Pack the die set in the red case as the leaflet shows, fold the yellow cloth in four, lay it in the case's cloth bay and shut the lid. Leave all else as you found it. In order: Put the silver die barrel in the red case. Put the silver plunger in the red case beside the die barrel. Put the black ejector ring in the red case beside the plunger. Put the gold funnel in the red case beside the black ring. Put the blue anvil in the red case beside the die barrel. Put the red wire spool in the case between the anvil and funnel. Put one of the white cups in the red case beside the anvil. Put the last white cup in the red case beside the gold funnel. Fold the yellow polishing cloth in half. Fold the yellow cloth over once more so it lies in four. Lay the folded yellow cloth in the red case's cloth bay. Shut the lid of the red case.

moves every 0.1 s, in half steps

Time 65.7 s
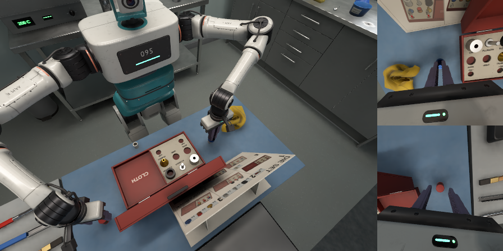C557 R418679268500600500402500481056e360591312 L525674352501600500414501449012e563581411

L402500463e454502428
L405500463e451500434
L417504468
L433510474
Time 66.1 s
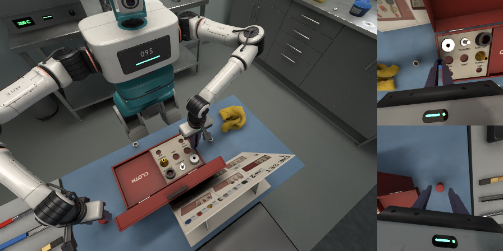C557 R418679268500600500402500481056e360591312 L507675345500600500414501449012e552581395

L459520483
L482528493
L494520498
L500508500
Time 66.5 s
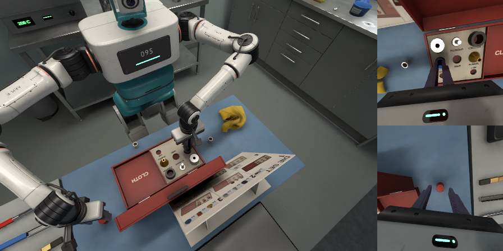C557 R418679268500600500402500481056e360591312 L499680342500600500414500448012e548585391

L500502500
hold
hold
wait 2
L500502500
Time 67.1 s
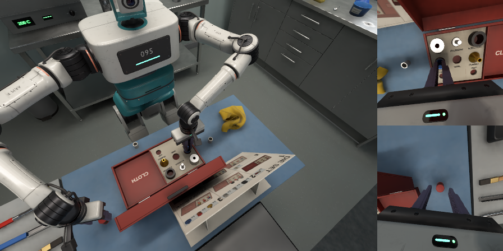C557 R418679268500600500402500481056e360591312 L499680342500600500414500449012e548585391

L500504500
L500508500
L500510500
L499510502
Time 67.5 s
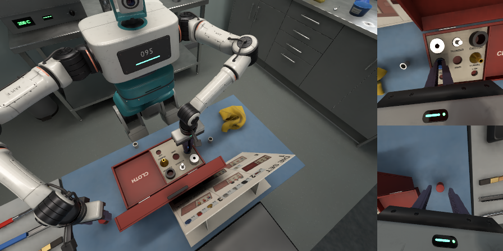C557 R418679268500600500402500481056e360591312 L499682342500600500414500449012e548586391

L500510500
L500510500
L500510500
L500508500
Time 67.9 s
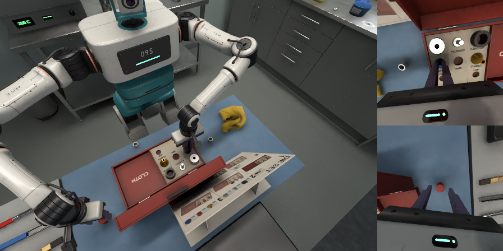C557 R418679268500600500402500481056e360591312 L499685342500600500414500449012e548587390

L500506500
hold
hold
R500516500 L500502500500500500510
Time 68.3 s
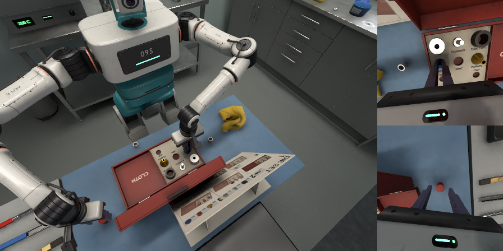C557 R418679268500600500402500481056e360591312 L499685342500600500414500449012e548588390

R502532501
R502540501
R502536501500500500460 L500498500
R500520500500500500460 L502482501
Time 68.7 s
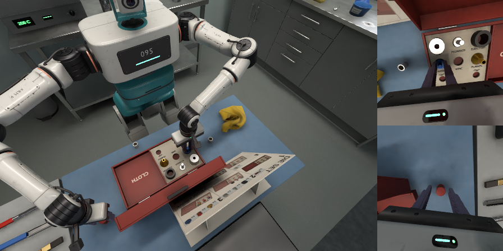C557 R418687269500600500402500481056e362593311 L499685342500600500414500449022e548588390

R500506500500500500460 L507466504
L531462516
R500500500500500500461 L556466530500500500527
L577480540
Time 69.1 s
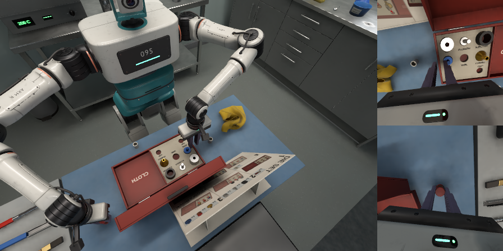C557 R418688269500600500402500481028e362593311 L508677346500600499414500449022e554583397

R500496500 L585496545e550490567
R500480500 L585504545e545492568
R500460500 L578506541e539498565
R503440503 L556512530e526502546
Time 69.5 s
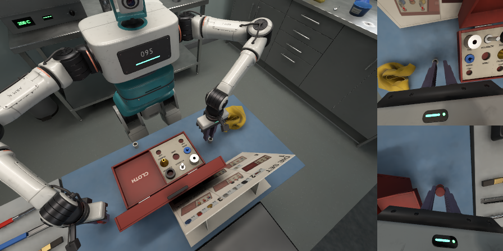C557 R418682269500600500402500482028e361592311 L525678356500600499414499449022e564582412

R509428508 L531518516
R524438524 L512516505
R541456544 L503508500
R561476561
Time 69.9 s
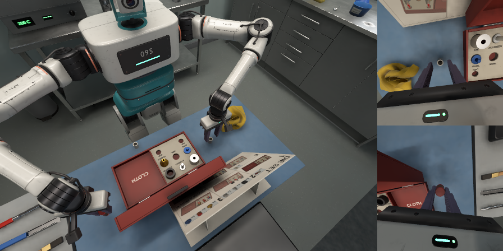C557 R425669275500600500402500482028e360588312 L528680357500600500414500449049e566583415

R573492571e534484485
R579502577
R578502578
R576502577
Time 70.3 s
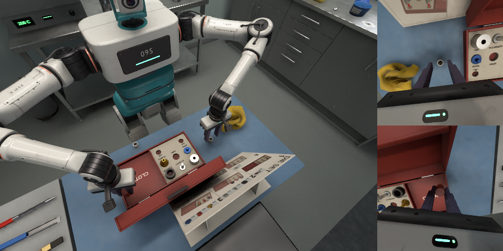C557 R443669292499600500402499482028e370586308 L528680357500600500414500449049e566583414

R578502575
R579502577e568492482
R579502577e576488486
R576502577
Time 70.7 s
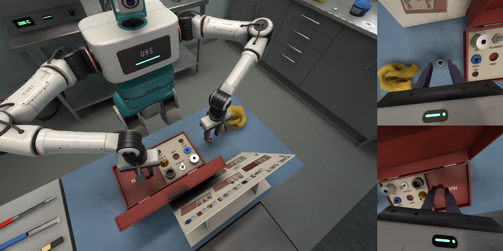C557 R458670307499600500402499482028e385584304 L528680357500600500414500449049e566583414

R576502577
R578500575 L500500500
R576502574
R567506566e582496510
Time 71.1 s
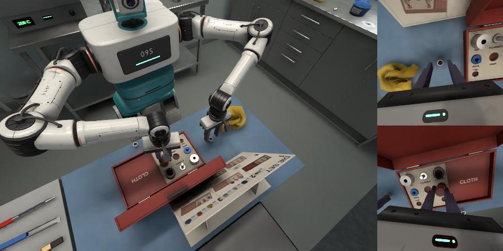C557 R475670324499600500402499481028e405584304 L528681357500600500414500449049e566583414

R557512557e567500511
R540524540
R526536525 L500500500
R514540512
